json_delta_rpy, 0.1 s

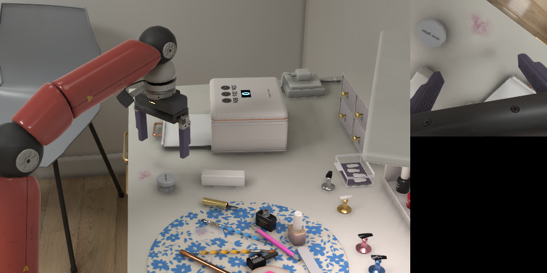R 446 -48 63, 0 0 -100, 0 100 0, 110. Camera -407 -877 752, 67 56 -50, 63 -77 -2

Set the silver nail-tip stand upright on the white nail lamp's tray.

{"arm": {"position": {"x": -0.4, "y": 0.1, "z": 0.4}}}
